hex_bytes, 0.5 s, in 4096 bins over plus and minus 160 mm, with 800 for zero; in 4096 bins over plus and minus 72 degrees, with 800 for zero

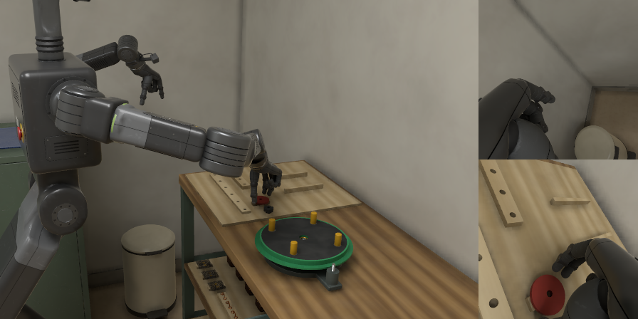R 83 628 1389, 0 100 0, 53 0 85, 59, tips 15 9 125, 24 83 125, 7 83 125, -10 40 66, -22 39 60. L -311 447 1828, 0 100 0, -49 0 -87, 72, tips 15 12 123, 16 -106 124, 6 -44 74, -10 -40 66, -21 -39 59. Base. Camera 668, 1 35 94, 100 -3 0

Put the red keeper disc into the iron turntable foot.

7FE7FA869800800800AD880B89B7EE7F37937F57FE7A17F58008017E28028087E48008008008008008003FA800800800800800800800800800800800800800800800800800800
